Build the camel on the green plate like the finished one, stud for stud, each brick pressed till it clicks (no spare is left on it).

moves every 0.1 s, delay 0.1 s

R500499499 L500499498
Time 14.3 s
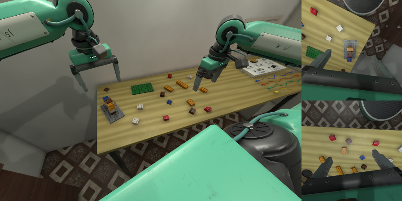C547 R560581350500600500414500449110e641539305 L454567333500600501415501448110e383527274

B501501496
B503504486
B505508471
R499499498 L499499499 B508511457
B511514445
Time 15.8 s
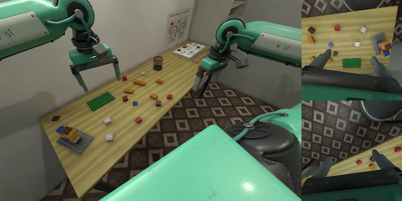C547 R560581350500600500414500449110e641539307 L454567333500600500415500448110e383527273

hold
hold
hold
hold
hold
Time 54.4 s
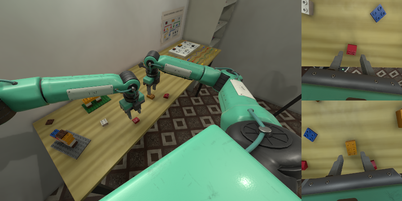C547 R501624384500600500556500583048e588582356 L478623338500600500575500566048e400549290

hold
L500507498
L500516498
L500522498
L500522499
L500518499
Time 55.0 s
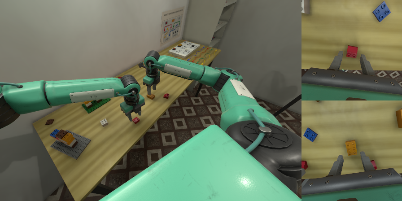C547 R501624384500600500556500583048e588582356 L478629338500600500575500566048e401552291

L500513499500500500460
L500506499500500500460
L500501498500500500460
L500499498501500500490
L499497499501500500490
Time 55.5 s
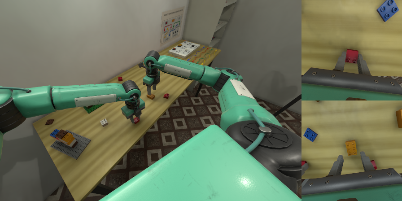C547 R501624384500600500556500583048e588582356 L478635338500600500575500566031e401555291

L497488500500501500490
L493478502500503500500
L478472509500510500500
L462473516500518500500
L452478521500525499500
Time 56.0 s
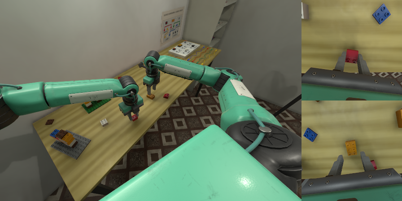C547 R501624384500600500556500583048e588582356 L474628339500600500579500561031e398551289

L449484522500530500500
L452487521500532500500
L454487520500533500500
L455488519500533500500e487499491
L455489518500533500500e489499492
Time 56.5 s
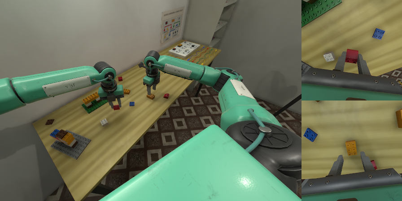C547 R502624384500600500556500583048e589582356 L449619350500600500599500514031e387549282

L455489519501533500500e491498493
L454488520501533500500e493501495
L452487521501532500500
L450487522500531500500
L451492521500526500500
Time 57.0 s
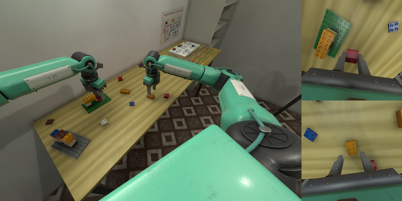C547 R502624384500600500556500583048e589582356 L425613361500600500590500457031e382549278

L457499518500520500500
L473507511501511500500
L488511504
L498509500
hold
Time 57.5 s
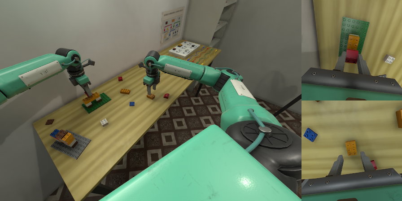C547 R502624384500600500556500583048e589582355 L408614368501600500574500433031e382552279

hold
L500499498
R500500499
R500507499 L500502498
R500515499500501500500 L500505499
R500520499 L500506499
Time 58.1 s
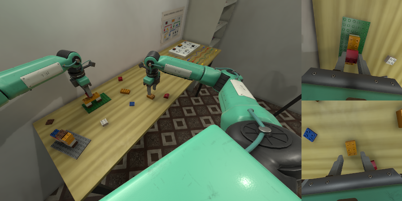C547 R502625384500600500556500583048e589583355 L408616369500600500574500433031e382552279

R499521500500501500500 L499504499
R500518499 L500502498
R500512499 L501500498
R500505499 L501499499
R500501499500500500460 L500500500
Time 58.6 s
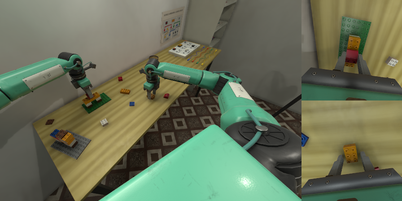C547 R502635384500600500557500582048e589586354 L408618369500600500574500433031e382553279

R499499499500500500460 L499505500
R499498499500500500462 L499510498
R499499499 L499514498
L499515498
L499507498
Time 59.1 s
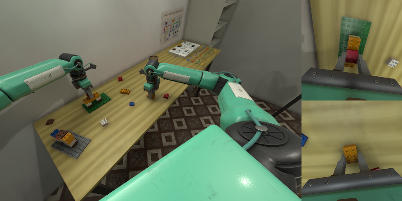C547 R502636385500600500557500582031e589586355 L408619369500600501574500433031e382554280

L499500498
L499499498
hold
L500499498
hold
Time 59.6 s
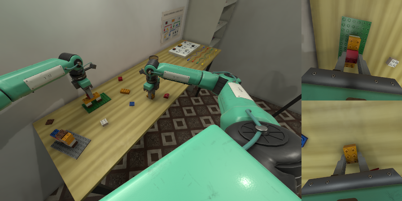C547 R502636384500600499557500582031e589586354 L408619369500600500574500433031e382554279

R500496498 L500499498500500500517
R496486498501502500500
R489474498501505500500
R469470496500513500500
R450473495500523500500 L499497499
R440480494500530499500 L497489497
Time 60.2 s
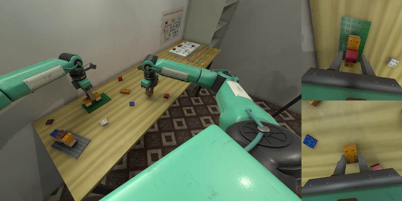C547 R496628384500600500565500576031e584585357 L408619369500600500574500433048e382554279

R440485494500534500500e440498513 L493479493500501500500
R443487493501536500500e446492510 L482476480500503500500
R446488493501536500500e448491507 L471480467500505500500
R447489494501536500500e449484506 L462486458500507499500
R448489494500536501500e449485503 L459490456500509499500
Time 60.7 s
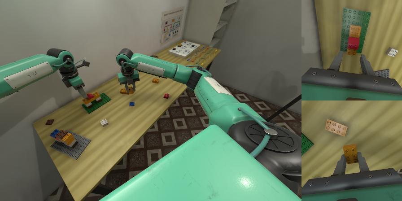C547 R466620381500600500596500527031e555583363 L401611361500600500571500430048e375549272

R448488495500537501500 L460492457500509500500
R447489494500537501500 L464493460499508500500
R443487494501536500500 L472494468499505500500
R440488494501535500500 L480496478499503500500
R440491494501531500500 L490498489
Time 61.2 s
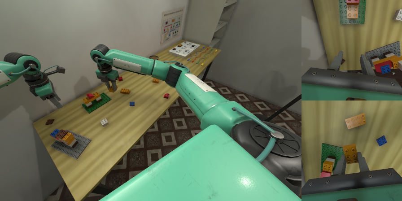C547 R438615379500600499593499463031e528577361 L382607341500600500561500421048e359547251

R446496495501525501500
R465505497501515501500
R485513499
R498511501
R501504500
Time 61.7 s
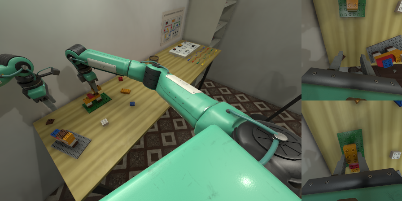C547 R416615376501600500573500432031e505574353 L380606339500600500560500420048e358547248

hold
hold
L501499499
hold
R502499500 L502498500
R503499500 L503498500
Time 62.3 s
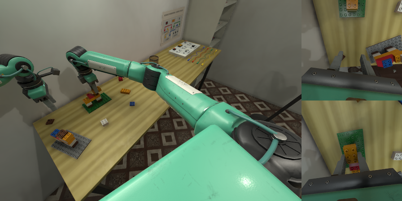C547 R416617376500600500573500432031e505574353 L380606339500600500560500420048e358547248

hold
hold
hold
R499503497
R498507495500501500500
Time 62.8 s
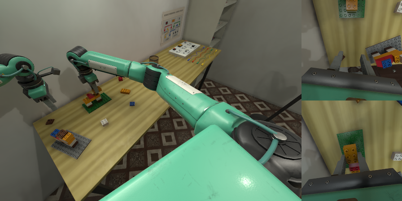C547 R416617377500600500573500432031e505574353 L380606339500600500560500420048e358547248

R499507496
R500504498
hold
R500501499
R501501498
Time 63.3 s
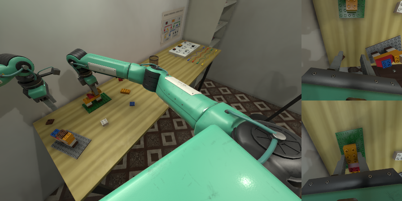C547 R415619376500600500573500431031e504576352 L380606339500600500560500420048e358547248

R502502498
R503506499
R502511500
R502515500
R502514500
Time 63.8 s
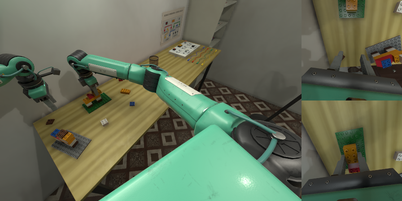C547 R415620376500600500573500432031e505577353 L380606339500600500560500420048e358547249

R502508500
R502502500
R502500500
hold
hold
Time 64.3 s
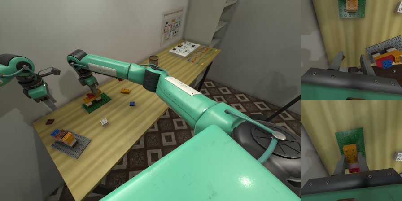C547 R415620375500600500573500432031e505576352 L380606339500600500560500420048e358547249

hold
R502500500500500500517
hold
hold
hold
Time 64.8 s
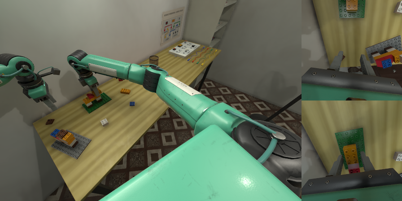C547 R415620375500600500573500432048e505576352 L380606339500600500560500420048e358547248

R501496499
R501486499
R504476499500499500500
R521474501500495500500
R540481503500490500500 L503500499
R556493506500483500500 L512503499
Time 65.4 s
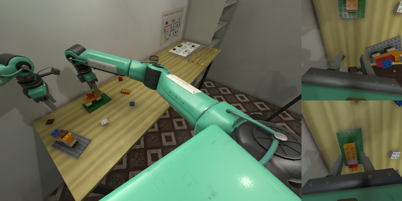C547 R418613375500600500575500434048e508573354 L380606339500600500560500420048e358547248

R562503506500476500500 L524506497e503500505
R565508506499471499500e564502516 L538510495
R564509505499468499500e564499512 L548513493
R562508505499467500500 L554516492
R559508505499466500500 L556517492
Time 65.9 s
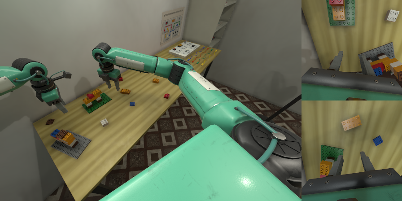C547 R448613379500600500596500471048e538575364 L394611337500600500560500420048e359547251

R556507505500466499500 L556516492
R555507504500466499500 L556516492
R554506504500467500500 L553516492
R554506504499467500500 L550515493
R555507504500466499500 L539511494
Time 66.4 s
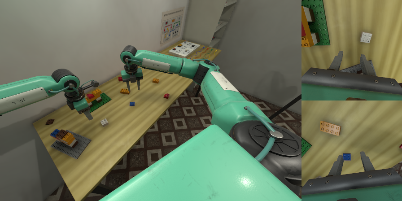C547 R477617382500600500595500531048e567575363 L423620334500600500560500420048e366551262

R556507505500466499500 L526508495
R558507505500467500500 L513503497
R560507504499468500500
R560507504500472500500 L500499499
R556507504500476500500
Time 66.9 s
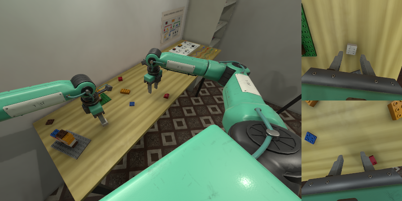C547 R507622385500600500562500579048e594573355 L435623333500600500560500420048e370553267

R544505504500483500500
R530503502500489499500
R515501500500495499500
hold
hold
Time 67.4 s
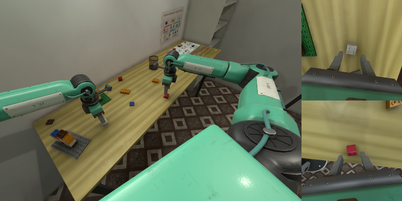C547 R527624387500600500538500593048e610570346 L435624333500600500560500420048e370553267

hold
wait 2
R499498499 L499499498
R498498499
hold
L499499499
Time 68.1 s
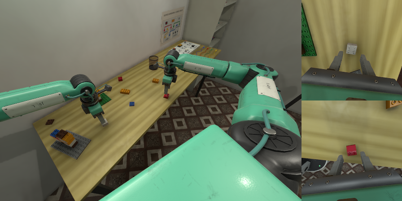C547 R526624387500600500538500593048e610570346 L434624332500600500560500420048e370553267

hold
R500499498 L500500499
L500506499e502500502
L500514499e503504503
Re499498501 L499520500e502511503
L499522499
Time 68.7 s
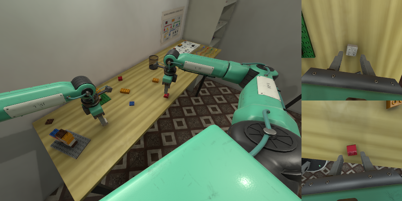C547 R526623387500600500538500593048e610570346 L434626333500600500560500420048e370552268

L499518499
L500514498500500500460
L500506499501500500460
L500502499501500500462
L500501498500500500500
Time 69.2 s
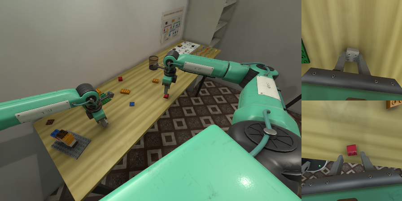C547 R526624387500600500538500593048e610570346 L434635333500600500560500420031e370559268

L500499499
L499489501
L497477505
L491467519500498500500
L485464536500495500500
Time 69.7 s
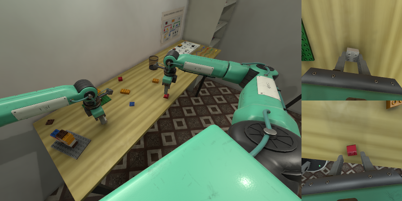C547 R526624387500600500538500593048e610570346 L433629335500600500560500420031e370557268

L480466548500493500500
L478470553501493500500
L477472554501492501500
L477472554501492501500
L478476552501494501500
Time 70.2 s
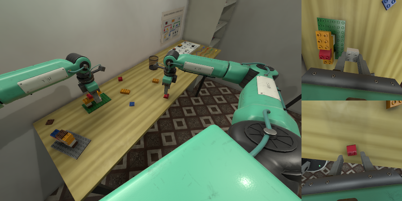C547 R526624387500600500538500593048e610570346 L423613360500600499570499429031e379551276

L480483547501495500500
L487497531
L493509514
L497510503
L498504499501500501500
